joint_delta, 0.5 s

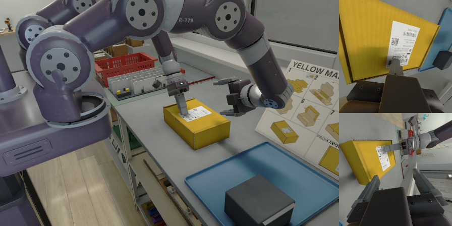R joints 16 64 21 61 -114 -78 -56, 532 -121 966, 4 92 -39, 3 39 92, 94. L joints -7 64 5 91 59 33 -53, 479 33 867, -4 -47 -88, -9 -88 47, 0. Torso joints 792. Base. Camera -6 -657 1323, 45 75 -48, 84 -55 -6

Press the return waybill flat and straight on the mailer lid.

R500500500500500500501500 L496490499507494501510501 B500500500
